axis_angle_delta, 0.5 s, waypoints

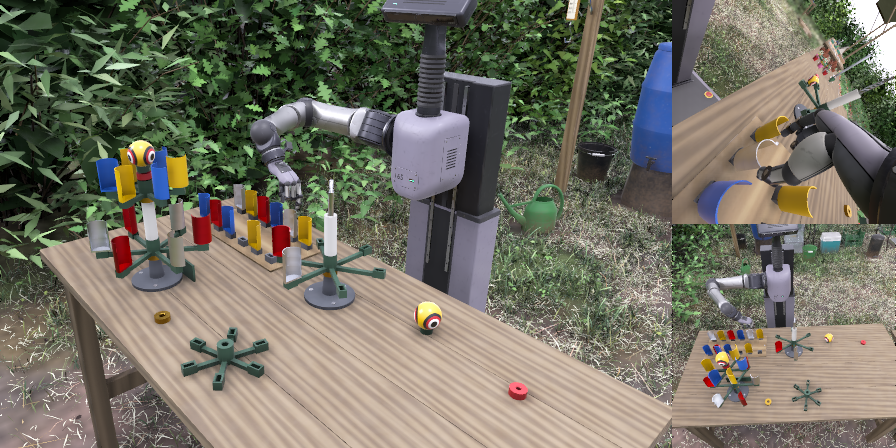R 356 -206 121, 0 0 -100, 0 100 0, 35, tips 13 6 104, 12 71 105, 5 37 62, -9 34 55. Base. Camera 1212 907 686, -62 -67 -41, -74 67 2

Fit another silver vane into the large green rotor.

position: 0.1 -0.1 -3.0; rotation: 0.11 0.01 -0.99 0.5; gripper: 2.9; thumb: 0.0 0.5 0.0; index: 0.0 -0.6 0.0; middle: 0.0 0.0 -0.1; ring: 0.0 0.0 0.0
base: 0.0 0.0 0.0
